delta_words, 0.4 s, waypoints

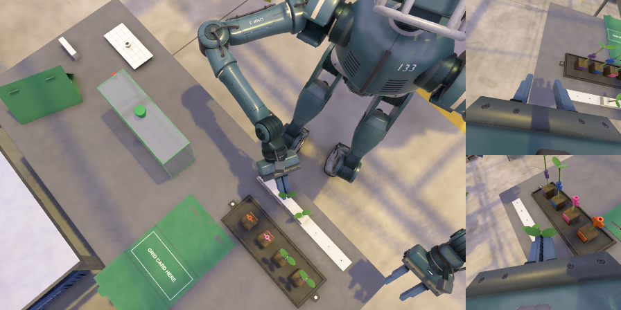R 149 1036 205, 26 64 -72, -94 -2 -35, 3. L 420 993 -48, -54 70 -47, -66 -1 75, 42. Base. Camera 1160, 0 95 30, 100 0 0

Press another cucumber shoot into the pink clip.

R left 13 up 13 near 29 tipnear 1 cw 26 open 3 L right 0 B500500500
